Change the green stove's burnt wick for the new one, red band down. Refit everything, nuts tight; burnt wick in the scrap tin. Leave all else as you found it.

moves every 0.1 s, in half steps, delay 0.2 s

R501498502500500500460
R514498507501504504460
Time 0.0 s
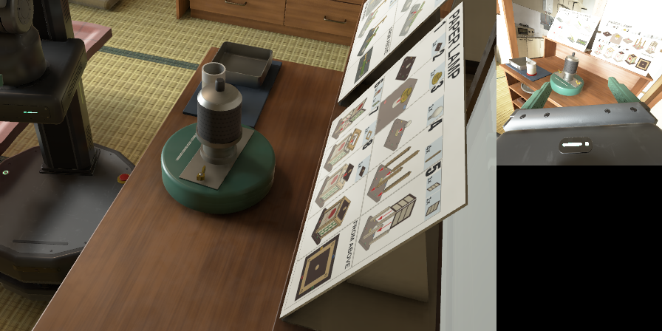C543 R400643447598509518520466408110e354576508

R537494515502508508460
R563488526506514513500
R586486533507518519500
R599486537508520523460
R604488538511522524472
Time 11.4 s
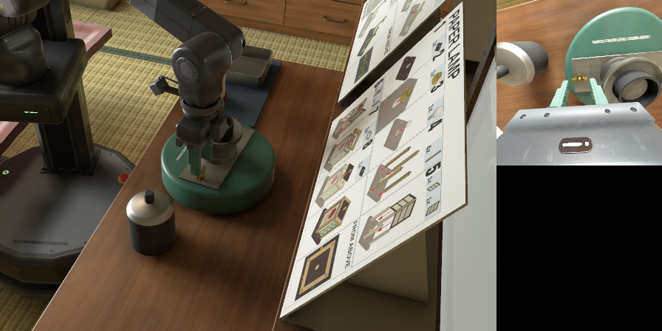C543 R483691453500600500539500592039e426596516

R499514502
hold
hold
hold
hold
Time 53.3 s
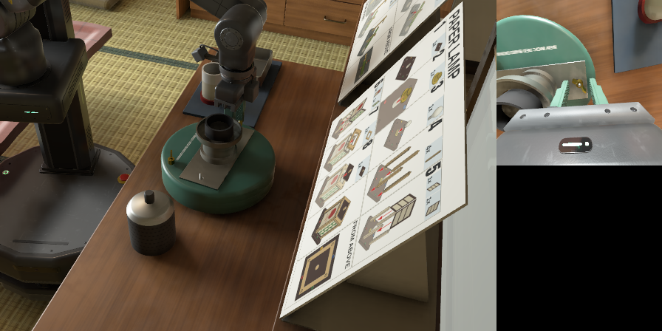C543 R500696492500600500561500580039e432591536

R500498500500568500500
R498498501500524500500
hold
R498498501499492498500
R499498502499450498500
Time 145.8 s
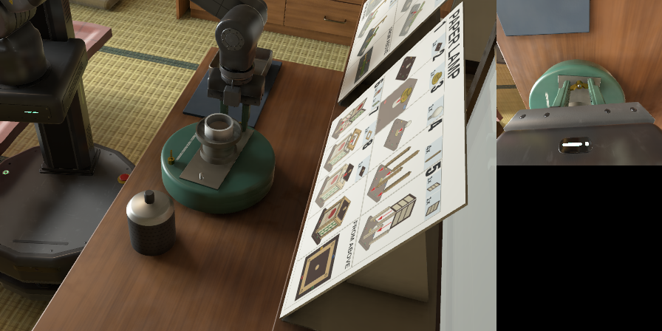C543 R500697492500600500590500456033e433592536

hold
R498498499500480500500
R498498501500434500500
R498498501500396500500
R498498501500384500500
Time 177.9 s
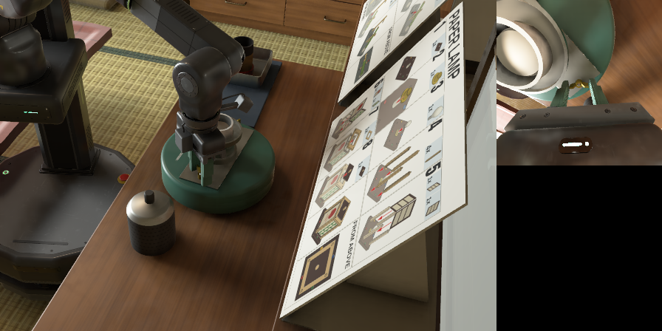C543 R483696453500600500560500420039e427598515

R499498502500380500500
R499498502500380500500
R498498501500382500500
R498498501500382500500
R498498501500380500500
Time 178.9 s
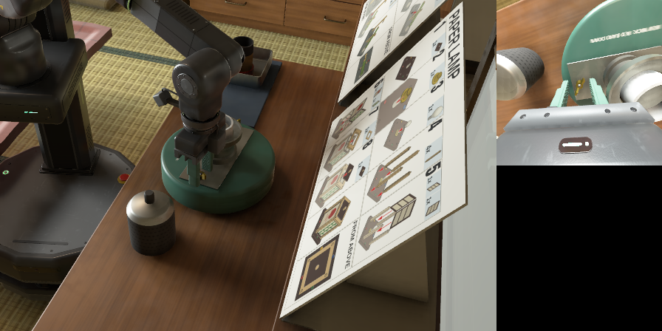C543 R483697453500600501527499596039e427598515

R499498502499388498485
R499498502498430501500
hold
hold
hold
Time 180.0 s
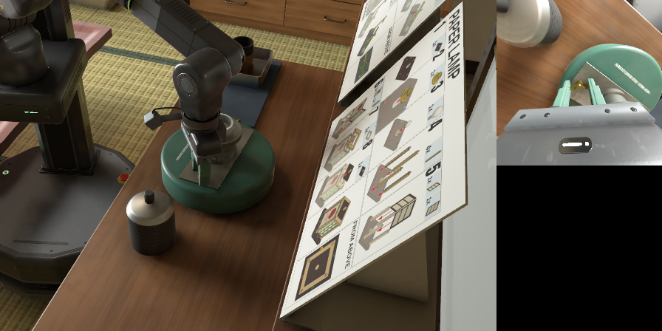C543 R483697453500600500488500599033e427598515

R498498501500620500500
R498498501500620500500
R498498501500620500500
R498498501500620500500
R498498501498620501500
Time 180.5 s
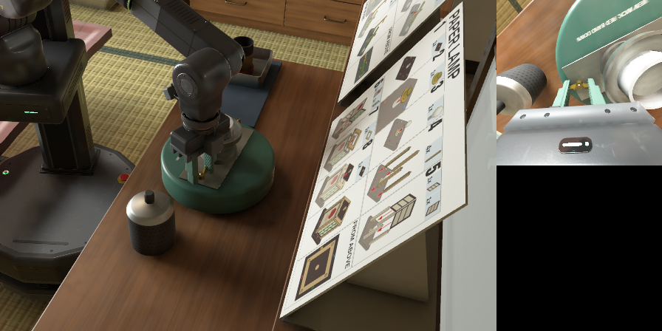C543 R483697453500600500584500554033e427598515

R498498501498618501500
R498498499500618500500
R498498499500620500500
R496498499500620500500
R496498501500612500510
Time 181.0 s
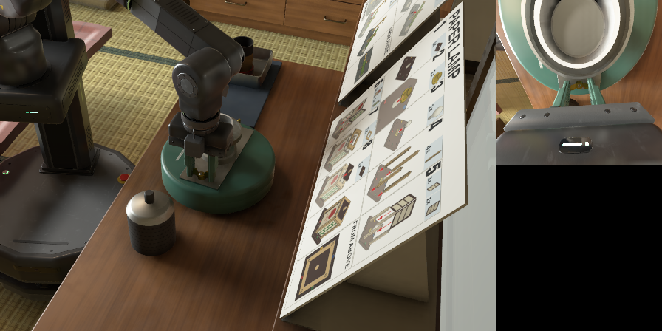C543 R484697453500600500585500448033e427598515

R496498501500570500506
hold
R498496501
R499498502500492500500
R499498502500450500500
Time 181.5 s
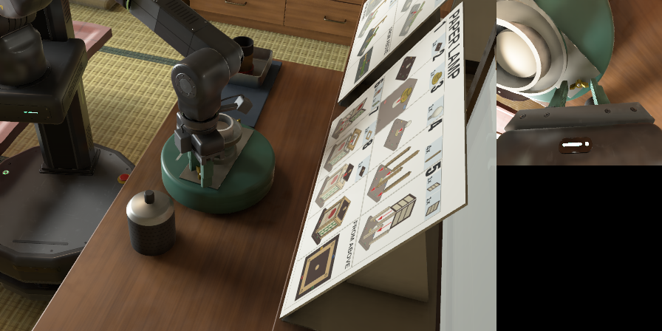C543 R483697453500600500547500411043e427598515

R499498502500406500500
R498498501500386500500
R498498501500382500500
R499498502500380500500
R499498502500380500500
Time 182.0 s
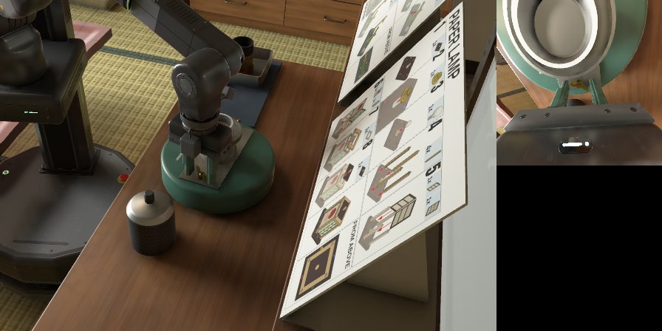C543 R483697453500600500596500472039e427598515

R499498502500380500500
R498498501500382500500
R498498501499382498500
R499498502499380498500
R499498502498380501500
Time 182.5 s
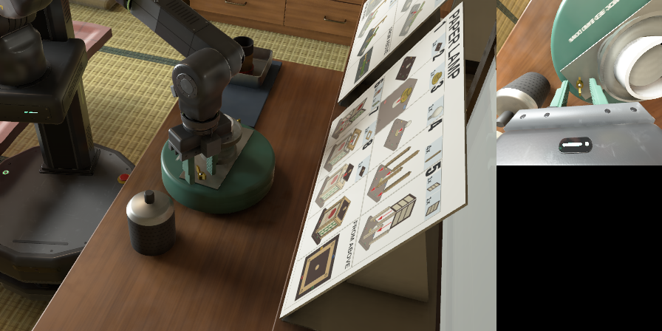C543 R483697453500600500567499575039e427598515

R499498502498382501500
R499498502500382500500
R498498501500388500500
R498498501500430500500
R498498501500476500500
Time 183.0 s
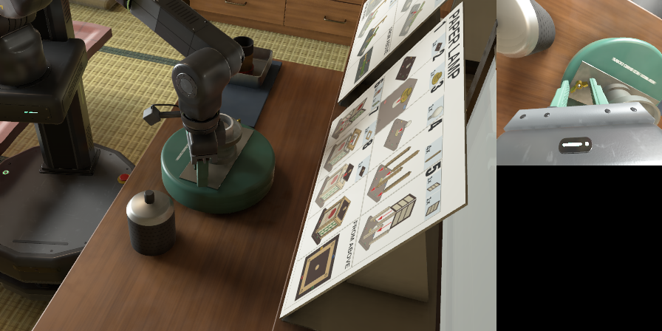C543 R483697453500600500463500593039e427598515

hold
R499498502
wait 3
R499496502
hold
R499498502
hold
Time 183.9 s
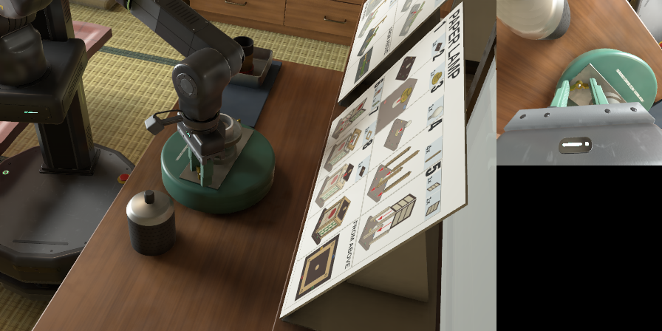C543 R483696453500600500454500589039e427598515

hold
R499498502500500500485
hold
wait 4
R499498502500526500500
R499498502500574500500
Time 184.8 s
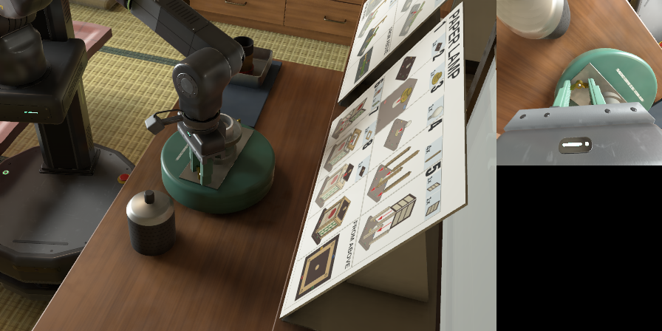C543 R483697453500600500454500589033e427598515

R499498502500608500500
R499498502500618500500
R499498502500618500500
R499498502500618500500
R499498502500620500500
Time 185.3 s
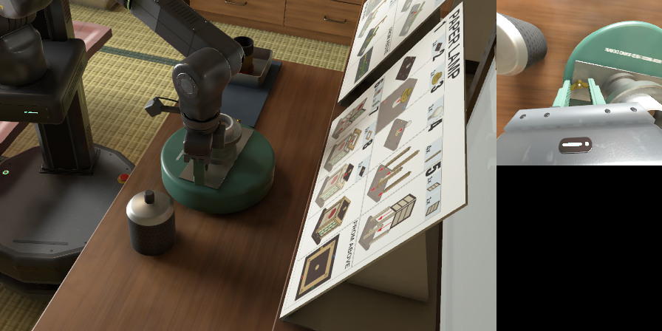C543 R483697453500600500532500595033e427598515

R499498502500620500500
R499498502500620500500
R499498502500620500500
R499498502500618500500
R499498502500618500500
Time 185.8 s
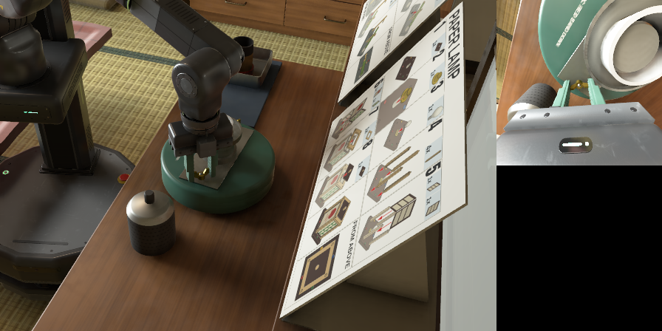C543 R483697453500600500599500511033e427598515

R499498502500620500500
R499498502500620500500
R499496502500592500510
R499496502500544500506
R499496502500512500500
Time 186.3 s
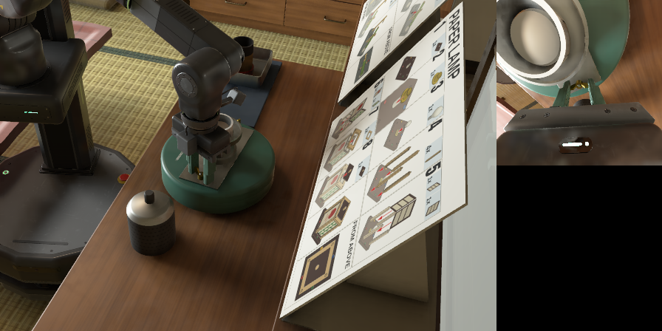C543 R483697453500600500556500417033e427598515

hold
hold
hold
R496500501500472500500
R496500501500426500500
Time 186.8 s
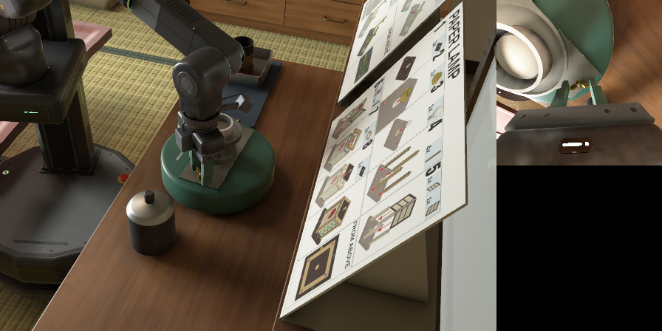C543 R484696453500600500546500411039e427598515

R498498501500392500500
R499496502500382500500
R499498502500382500500
R499498502500382500500
R498498501500380500500
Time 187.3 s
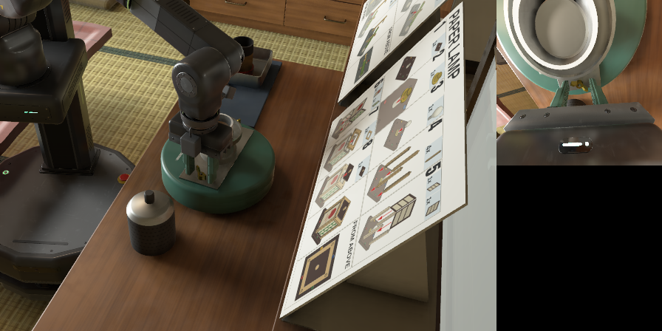C543 R483696453500600500596500472039e427598515

R498498501500380500500
R498498501500380500500
R499498502500380500500
R499498502500382500500
R499498502500382500500
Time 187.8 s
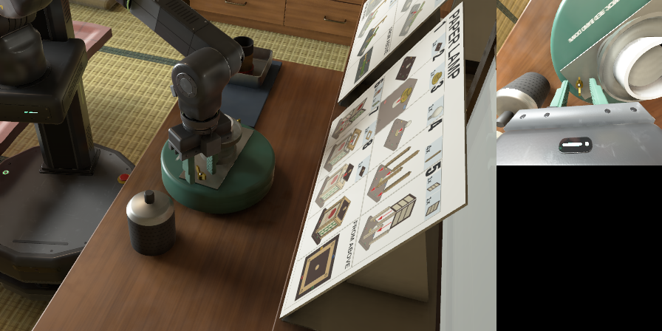C543 R483696453500600500566500575039e427598515

R498498501500380500500
R498498501500380500500
R499498502499408498485
R499498502499456498500
hold
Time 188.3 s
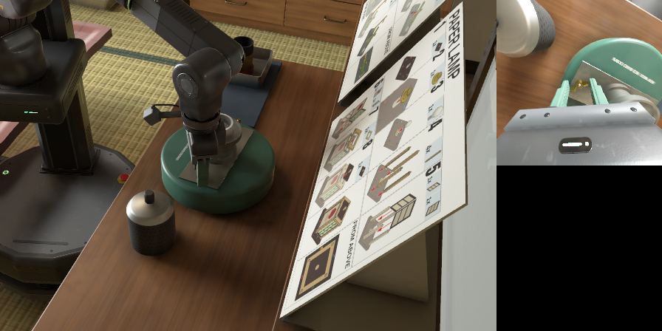C543 R483696453500600501463499593039e427598515

hold
hold
hold
R499498502498526501500
R499498502498574501500
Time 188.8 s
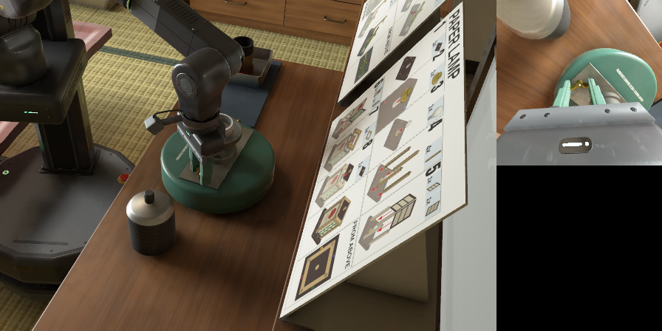C543 R483696453500600501454500589033e427598515

R499498502500608500500
R499498502500618500500
R499498502500618500500
R499498502500620500500
R499498502500620500500
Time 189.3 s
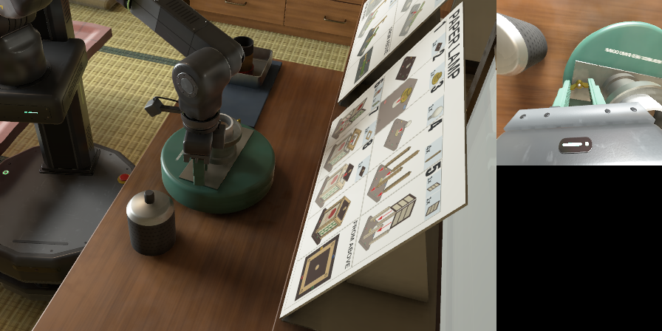C543 R483697453500600500532500595033e427598515

R499498502500620500500
R498498501500620500500
R498498501500618500500
R498498501500618500500
R498498501500620500500
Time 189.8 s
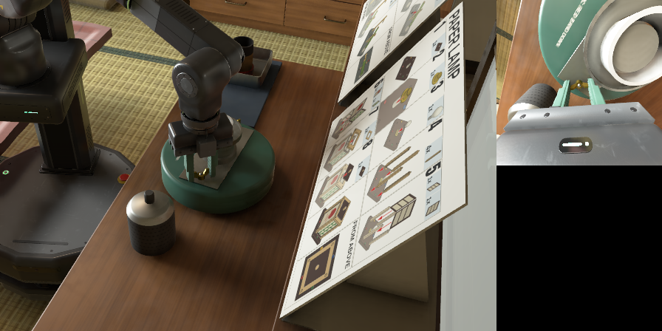C543 R483697453500600500599500512033e427598515

R499498502500620500500
R499498502500620500500
R499498502500592500510
R499498502500544500506
hold
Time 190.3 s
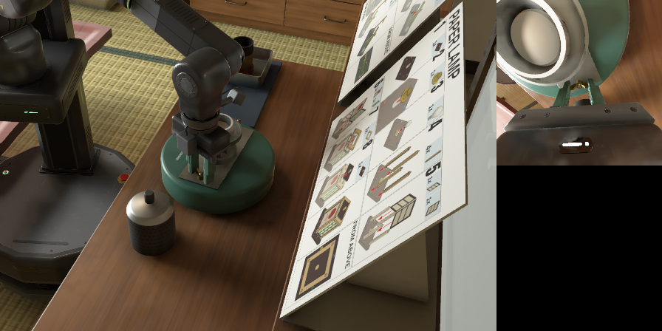C543 R483697453500600500555500417033e427598515

hold
R498498501500500500500
hold
R498498501500476500500
R499498502500432500500
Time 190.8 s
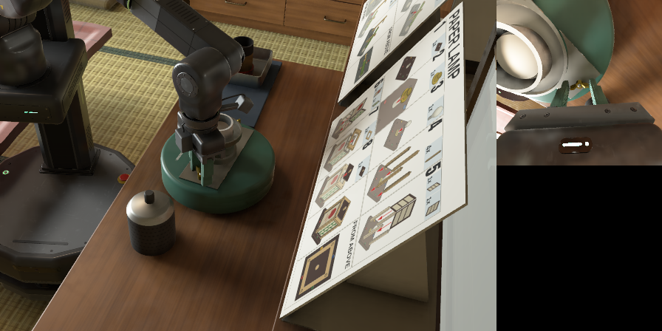C543 R483697453500600500546500411039e427598515

R499498502500400500500
R499498502500392500500
R499496502500392500500
R498498501500390500500
R498498501500390500500
